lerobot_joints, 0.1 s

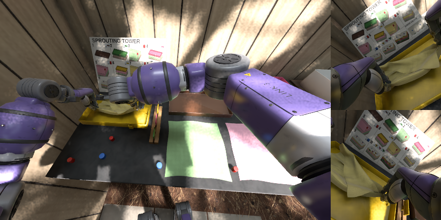R joints 109 9 -99 90 44 -87 103, 547 48 66, 0 0 -100, 96 -28 0, 0, tips 15 36 126, 21 51 126, 3 50 127, -13 47 122. L joints 60 36 -18 95 42 -77 3, 589 251 68, 0 0 -100, -96 28 0, 0, tips 15 -36 125, 22 -50 125, 4 -48 126, -13 -47 122. Torso joints 408. Base. Camera 168 -16 483, 61 -13 -78, -21 -98 0
{"right_j1.pos": 108.7, "right_j2.pos": 9.1, "right_j3.pos": -98.5, "right_j4.pos": 90.2, "right_j5.pos": 44.1, "right_j6.pos": -87.5, "right_j7.pos": 102.8, "right_grip.pos": 0, "right_thumb_x.pos": 15.0, "right_thumb_y.pos": 36.0, "right_thumb_z.pos": 125.7, "right_index_x.pos": 21.3, "right_index_y.pos": 51.1, "right_index_z.pos": 125.9, "right_middle_x.pos": 2.9, "right_middle_y.pos": 50.0, "right_middle_z.pos": 126.8, "right_ring_x.pos": -12.8, "right_ring_y.pos": 46.8, "right_ring_z.pos": 122.0, "left_j1.pos": 60.0, "left_j2.pos": 35.7, "left_j3.pos": -18.3, "left_j4.pos": 94.9, "left_j5.pos": 42.3, "left_j6.pos": -77.0, "left_j7.pos": 3.2, "left_grip.pos": 0, "left_thumb_x.pos": 14.8, "left_thumb_y.pos": -36.4, "left_thumb_z.pos": 125.3, "left_index_x.pos": 21.7, "left_index_y.pos": -49.7, "left_index_z.pos": 125.4, "left_middle_x.pos": 4.1, "left_middle_y.pos": -47.5, "left_middle_z.pos": 125.8, "left_ring_x.pos": -12.8, "left_ring_y.pos": -46.8, "left_ring_z.pos": 121.9, "t1.pos": 408.3, "forward.pos": 0.0, "left.pos": 0.0, "turn_left.pos": 0.0}

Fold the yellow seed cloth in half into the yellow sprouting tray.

{"right_j1.pos": 109.5, "right_j2.pos": 9.2, "right_j3.pos": -97.5, "right_j4.pos": 91.1, "right_j5.pos": 45.0, "right_j6.pos": -88.8, "right_j7.pos": 102.5, "right_grip.pos": 0, "right_thumb_x.pos": 16.1, "right_thumb_y.pos": 51.8, "right_thumb_z.pos": 120.8, "right_index_x.pos": 20.3, "right_index_y.pos": 42.6, "right_index_z.pos": 122.9, "right_middle_x.pos": 4.0, "right_middle_y.pos": 43.9, "right_middle_z.pos": 123.7, "right_ring_x.pos": -12.8, "right_ring_y.pos": 46.7, "right_ring_z.pos": 122.0, "left_j1.pos": 61.1, "left_j2.pos": 35.9, "left_j3.pos": -18.3, "left_j4.pos": 95.4, "left_j5.pos": 42.8, "left_j6.pos": -78.6, "left_j7.pos": 3.7, "left_grip.pos": 0, "left_thumb_x.pos": 15.8, "left_thumb_y.pos": -51.2, "left_thumb_z.pos": 120.4, "left_index_x.pos": 20.8, "left_index_y.pos": -43.9, "left_index_z.pos": 123.1, "left_middle_x.pos": 4.5, "left_middle_y.pos": -43.5, "left_middle_z.pos": 123.8, "left_ring_x.pos": -12.8, "left_ring_y.pos": -46.7, "left_ring_z.pos": 121.9, "t1.pos": 408.3, "forward.pos": 0.0, "left.pos": 0.0, "turn_left.pos": 0.0}
